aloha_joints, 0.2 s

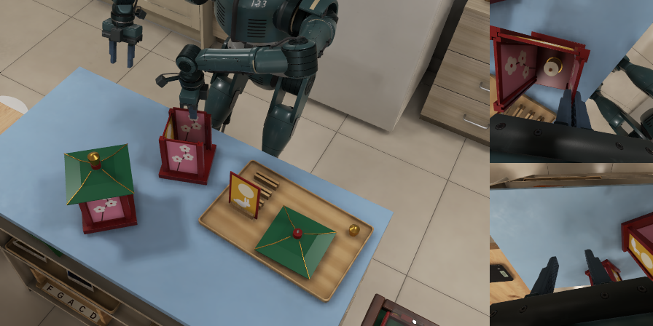R joints 99 75 -88 134 -95 82 -135, 387 -261 207, 33 9 -94, -25 97 0, 46. L joints 113 18 -111 102 -71 73 11, 412 30 170, 1 1 -100, -92 -39 -1, 3. Torso joints 374. Base. Camera 1278 724 1355, -53 -31 -79, -54 84 3
[1.977, 0.306, -1.944, 1.788, -1.240, 1.277, 0.192, 0.03, 1.732, 1.313, -1.531, 2.334, -1.653, 1.432, -2.355, 0.42, 0.374, 0.000, 0.000, 0.000]

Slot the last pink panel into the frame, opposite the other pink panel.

[1.953, 0.300, -1.961, 1.792, -1.266, 1.254, 0.201, 0.00, 1.732, 1.314, -1.531, 2.335, -1.653, 1.432, -2.355, 0.42, 0.374, 0.000, 0.000, 0.000]
